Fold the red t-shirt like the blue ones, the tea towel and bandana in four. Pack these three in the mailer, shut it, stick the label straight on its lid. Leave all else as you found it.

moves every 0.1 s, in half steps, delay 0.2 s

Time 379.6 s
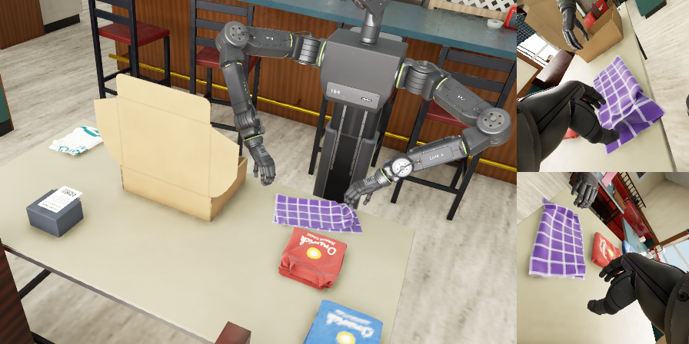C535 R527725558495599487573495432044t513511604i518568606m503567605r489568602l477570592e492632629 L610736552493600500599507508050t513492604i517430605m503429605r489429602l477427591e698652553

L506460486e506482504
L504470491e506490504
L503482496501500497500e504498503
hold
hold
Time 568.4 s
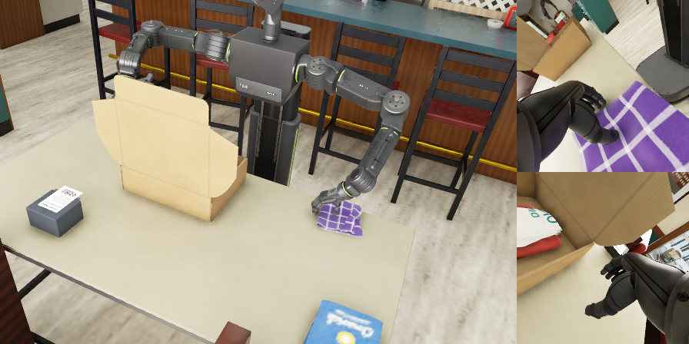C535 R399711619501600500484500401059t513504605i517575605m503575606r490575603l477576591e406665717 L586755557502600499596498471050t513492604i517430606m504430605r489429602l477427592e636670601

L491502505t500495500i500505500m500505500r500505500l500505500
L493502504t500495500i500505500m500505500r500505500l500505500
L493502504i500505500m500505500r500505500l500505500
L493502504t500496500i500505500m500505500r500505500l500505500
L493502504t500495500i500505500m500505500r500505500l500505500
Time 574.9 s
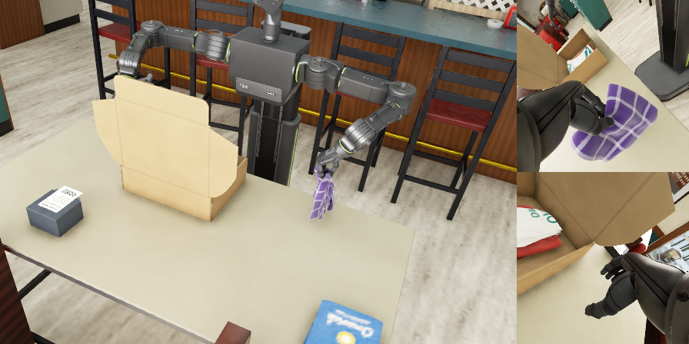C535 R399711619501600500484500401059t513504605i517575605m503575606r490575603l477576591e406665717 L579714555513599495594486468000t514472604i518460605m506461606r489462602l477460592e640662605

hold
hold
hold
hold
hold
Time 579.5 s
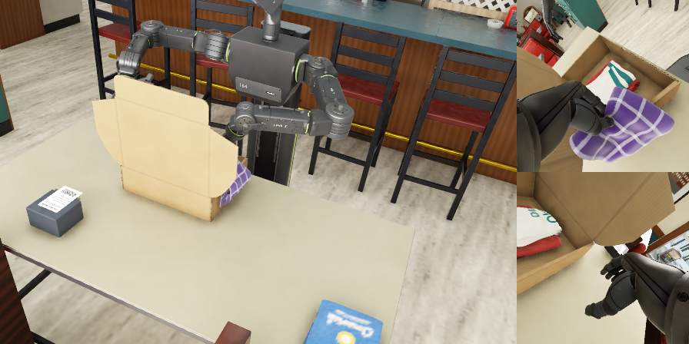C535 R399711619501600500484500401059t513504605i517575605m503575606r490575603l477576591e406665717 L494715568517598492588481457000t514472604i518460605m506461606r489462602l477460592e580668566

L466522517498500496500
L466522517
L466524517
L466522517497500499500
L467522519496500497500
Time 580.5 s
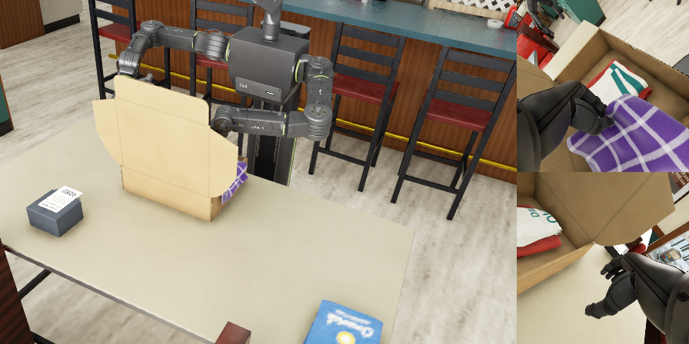C535 R399711619501600500484500401059t513504605i517575605m503575606r490575603l477576591e406665717 L479725574521597490588477458000t514472604i518460605m506461606r489462602l477460592e564672567

L467520519e459504507
L466518517497500499500
L468516516496500497500
L468512516
L471512517
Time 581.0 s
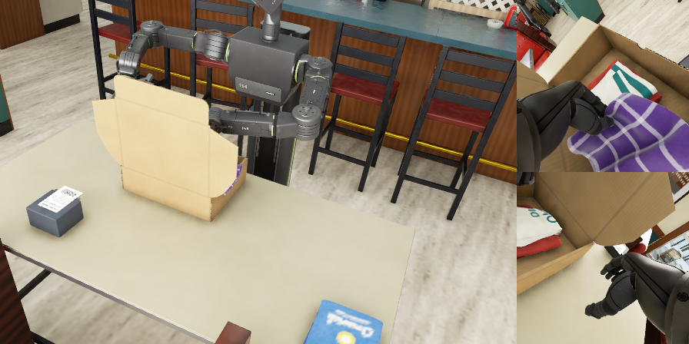C535 R399712619501600500484500401059t513504605i517575605m503575606r490575603l477576591e406665717 L472729578523597489587475458000t514472604i518460605m506461606r489462602l477460592e555673568

L473510514
L477508512499500498500
L480506510
L483504511
L487502509
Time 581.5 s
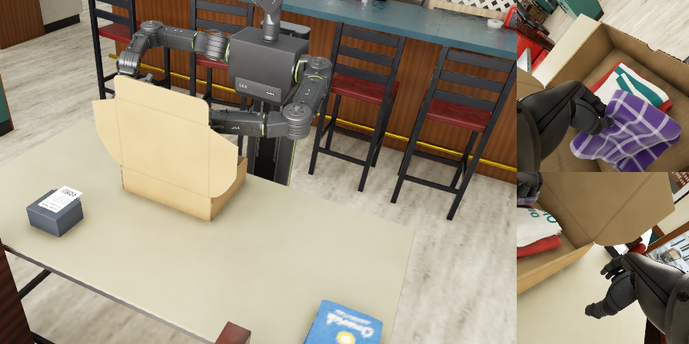C535 R399711619501600500484500401059t513504605i517575605m503575606r490575603l477576591e406665717 L467731580524596488587473458000t514472604i518460605m506461606r489462602l477460592e550674570

L490502507
hold
L496500505
hold
hold
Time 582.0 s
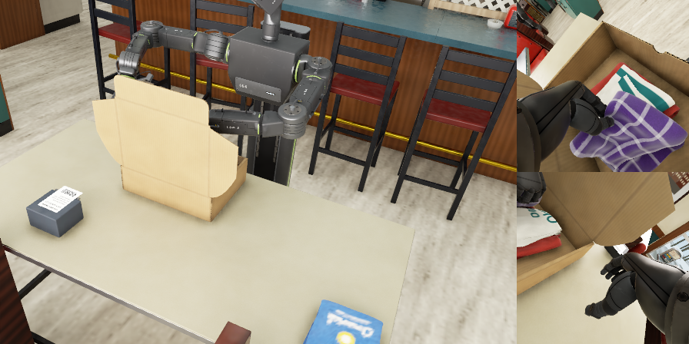C535 R399711619501600500484500401059t513504605i517575605m503575606r490575603l477576591e406665717 L464732581525596488587473458000t514472604i518460605m506461606r489462602l477460592e546675571

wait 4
L504500500
L506500499
hold
hold
hold
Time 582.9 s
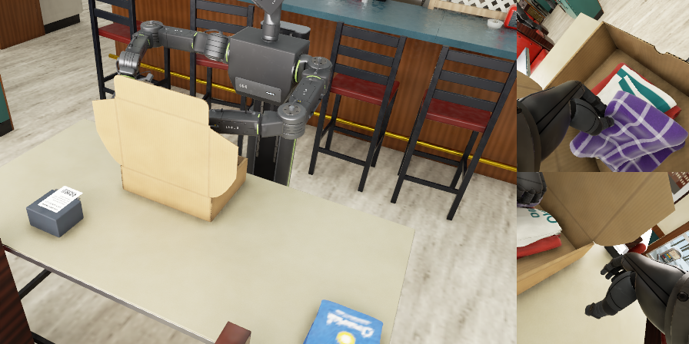C535 R399712619501600500484500401059t513504605i517575605m503575606r490575603l477576591e406665717 L464732581525596488587473458000t514472604i518460605m506461606r489462602l477460592e546675572

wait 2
L499498503499500498500
L496498505
L487498509
L480500513499500498500
L471500515
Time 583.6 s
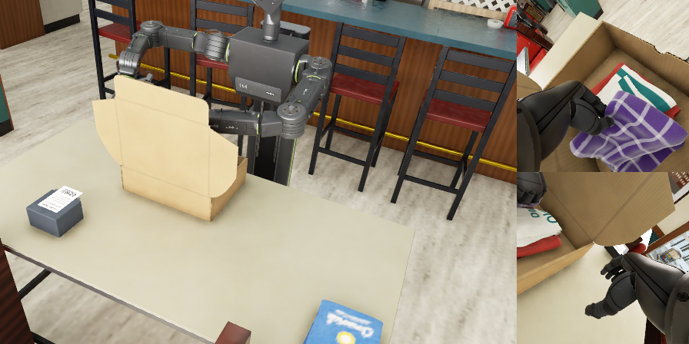C535 R399711619501600500484500401059t513504605i517575605m503575606r490575603l477576591e406665717 L463732581525596488586472458000t514472604i518460605m506461606r489462602l477460592e546675572

L468502516498500496500
L464502518496500497500
L463504521495500496500
L463504521
L463504519497500495500
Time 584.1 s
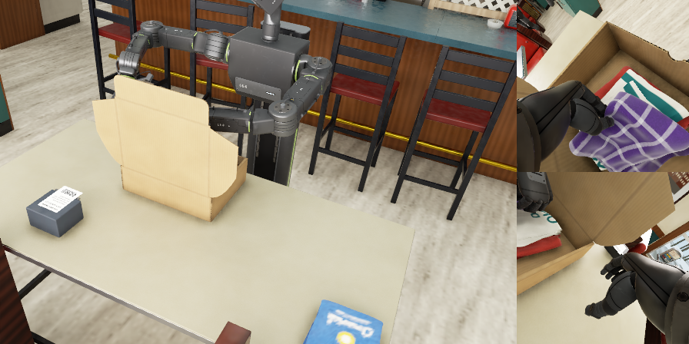C535 R399712619501600500484500401059t513504605i517575605m503575606r490575603l477576591e406665717 L457732584527595487586470458000t514472604i518460605m506461606r489462602l477460592e539675575

L463506519497500495500e447496533
L464510518497500495500e446494534
L468516516495500494500e449500537
L473522514495500494500e454508537
L480526510495500494500e459512534
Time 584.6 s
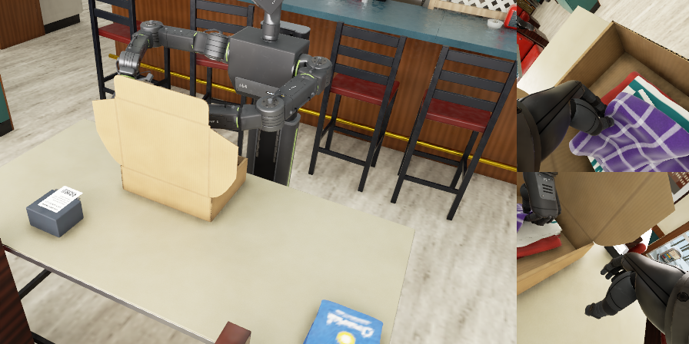C535 R399712619501600500484500401059t513504605i517575605m503575606r490575603l477576591e406665717 L449735588532594485584465459000t514472604i518460605m506461606r489462602l477460592e527675582

L488528508
L496524505498500496500
L499516503
L501508502
hold
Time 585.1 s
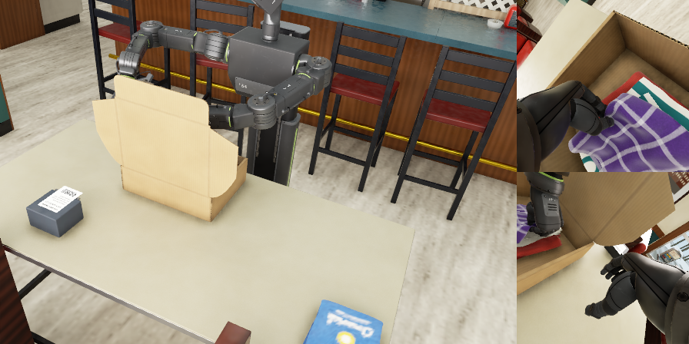C535 R399712619501600500484500401059t513504605i517575605m503575606r490575603l477576591e406665717 L446739589535592483583461460000t514472604i518460605m506461606r489462602l477460592e522677586

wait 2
L503500501501500502500
L503498501503500505500t500485495i499504498m498499499r499491502l497492502
L503498501504500507500t499507500i500481502m498482501r497475503l497478503
L504498503502500508500t498523501i500469502m499468501r500469501l500467500
L505498502502500508500t499529500i500467499m499465499r500475499l503471497
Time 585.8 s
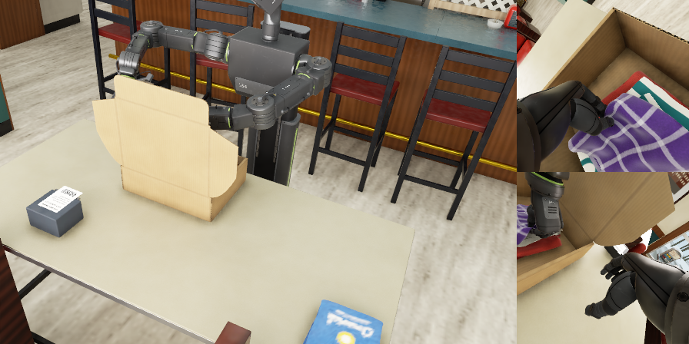C535 R399712619501600500484500401059t512504605i517575605m503575606r490575603l477576591e406665717 L445740589535592484583462460000t514472604i518459605m506460606r489460602l476459592e522677587

L504498500502500508500t499522500m499478498r502487498
L503498501505500509500t500509499i500491498m499491498r501491498l502492497
L503498501505500509500r501494499
L503498501505500509500
L503498501504500507500
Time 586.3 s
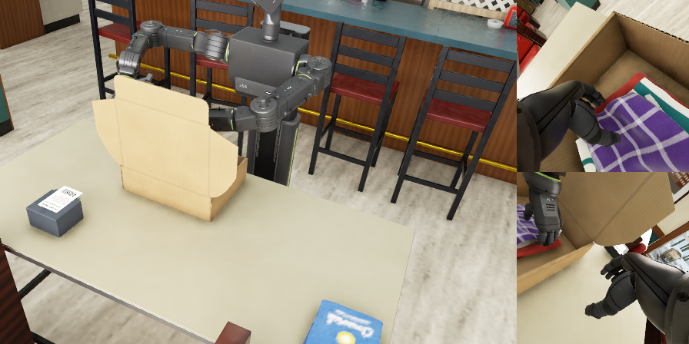C535 R399711619501600500484500401059t513504605i517575605m503575606r490575603l477576591e406665717 L445740589529595486585468459060t513497604i518424605m503424605r489427602l477426592e525679584

L503498501504500507500
L503498501504500507500
L503498501505500509500
L503498501505500509500
L503498501505500509500
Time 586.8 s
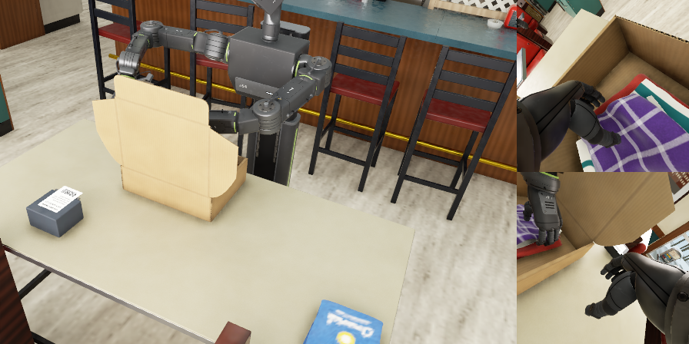C535 R399712619501600500484500401059t513504605i517575605m503575606r490575603l477576591e406665717 L445740589524596488587473458060t513497604i518424605m503424605r489424602l478425592e528680583

L503498501504500507500
L503498501503500505500
hold
hold
hold
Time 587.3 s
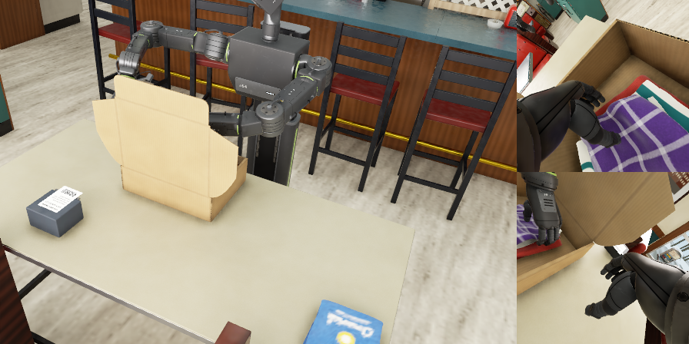C535 R399711619501600500484500401059t513504605i517575605m503575606r490575603l477576591e406665717 L445740590519598491588479457060t513497604i518424605m503424605r489424602l478425592e530681582

L504490503501498502500
L505476502502498504500
L509452500502494508500
L513430500505490513500
L523412497506482517500e550462461
L534404496507476519500
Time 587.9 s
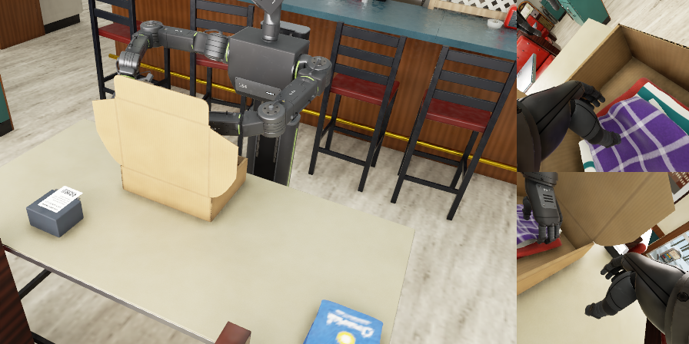C535 R398712619501600500484500401059t513504605i517575605m503575606r490575603l477576591e406665717 L445736590517598492589481459060t513497604i518424605m503424605r489424602l478425592e533679579

L553410493505468518500
L569420490504462516500
L587430485503458514500
L600436481503456514500
L611444475503456514500
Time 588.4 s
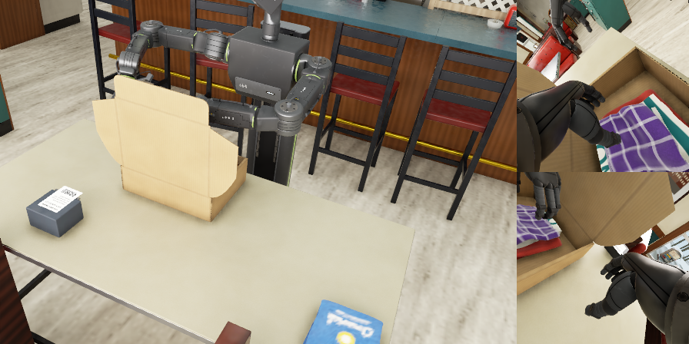C535 R399712619501600500484500401059t513504605i517575605m503575606r490575603l477576591e406665717 L453719588505600497597494477060t513497604i518424605m503424605r489424602l478425592e549671570

L616454472505456513500e631482480
L617462470504456512500
L616468468502456508500
L617474465501454506500
L618478462499456503500
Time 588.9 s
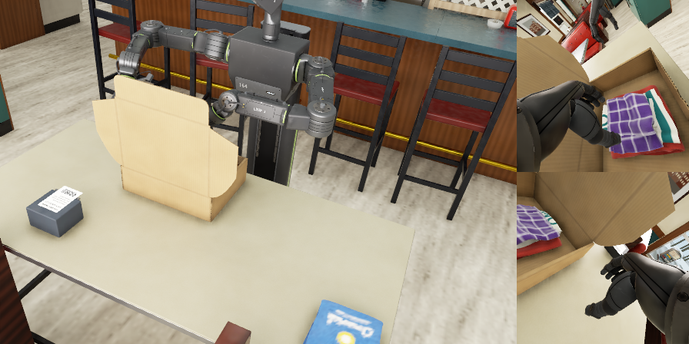C535 R399711619501600500484500401059t513504605i517575605m503575606r490575603l477576591e406665717 L474709583496600499600504507060t513497604i518424605m503424605r489424602l478425592e575668566

L620480462499456503500
L620482459498458501500
L621486456500458500500e613486537
L620490457500460500500e612486544
L612492459500462500500e602484547
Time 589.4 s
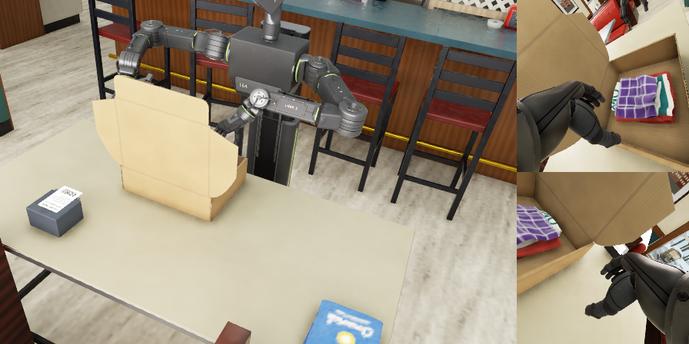C535 R399711619501600500484500401059t512504605i517575605m503575606r490575603l477576591e406665717 L497704575493600497593508536060t513497604i518424605m503424605r489424602l478425592e599666570

L600494463500468500500
L577498470500474500500
L554500479500482500500
L530500489
hold
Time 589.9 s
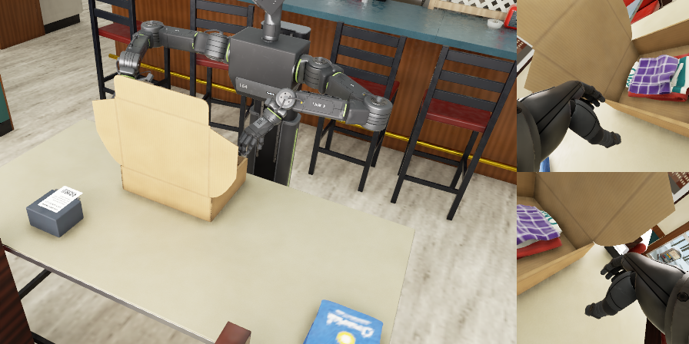C535 R399711619501600500484500401059t513504605i517575605m503575606r490575603l477576591e406665717 L516703568493600495583509555060t513497604i518424605m503424605r489424602l478425592e614664578

hold
hold
hold
L497500504500502500500t500494500i500506500m500506500r500505500l499504500
L492500506498506501500m500510500l499504500
L483500511499512503500t500494500i500506500m500505500r500505500l499503500
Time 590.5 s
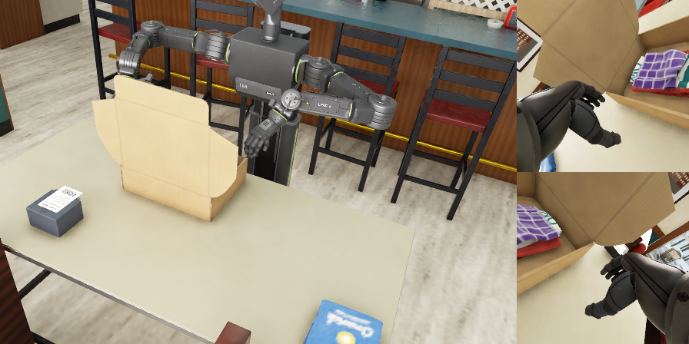C535 R399711619501600500484500401059t513504605i517575605m503575606r490575603l477576591e406665717 L519703567493600495580509559060t513497604i518424605m503424605r489424602l478426592e617664580

L473502518499518503500t500495500i500506500m500505500r500505500l499499499
L464506525498524505500t500495500r500505500l499497498
L452508533499530507500t500493500l499500498
L445514537498536510500t500499500l500494498
L439518540498540510500t500495500i500503500m500502500r500501500l500501498
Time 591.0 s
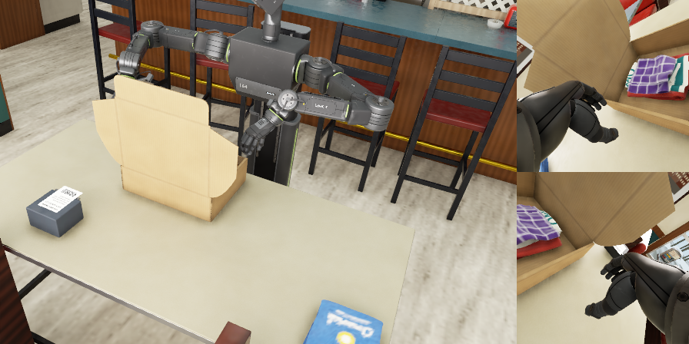C535 R399711619501600500484500401059t513504605i517575605m503575606r490575603l477576591e406665717 L513704570490599495587511548041t513488604i518434605m503433605r489433602l477431593e613666578

L437526539498544510500t500501500i499500500m500501500l500499499
L436528542496544511500l500502500
L437534539498544510500i500499500l500501500
L439536540496544511500
L442538536498544510500e451520482
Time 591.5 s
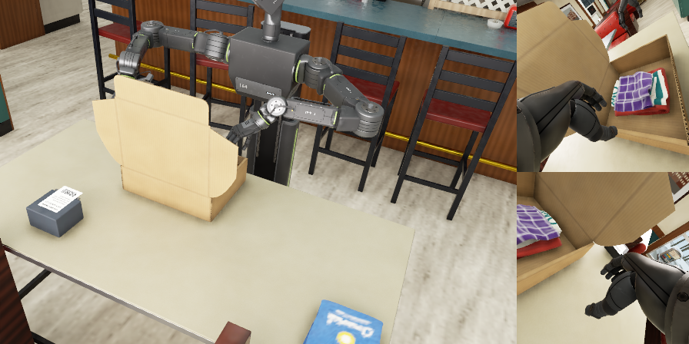C535 R399711619501600500484500401059t513504605i517575605m503575606r490575603l477576591e406665717 L500709578483599497596517521039t513487604i517435605m503435605r489434602l477431592e605670573

L444540535499544512500e449514483
L444542535499544512500e447516484
L443546534499542512500
L445552533500540513500
L447558532502538513500
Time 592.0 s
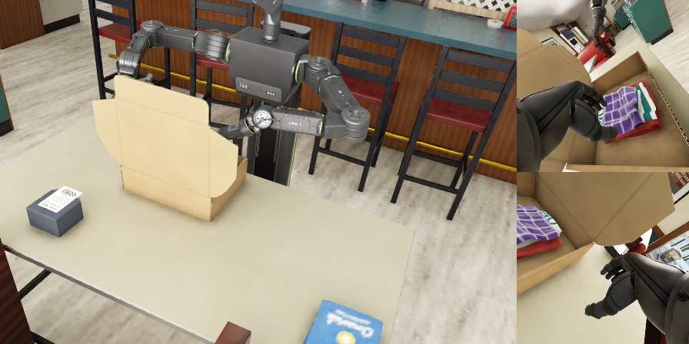C535 R399711619501600500484500401059t513504605i517575605m503575606r490575603l477576591e406665717 L489716584477597502597523494040t513487604i518435605m503435605r489434602l477432592e596673570

L450564530502536513500
L455568527504534512500
L463570521504530512500
L472568516503524510500
L481562512
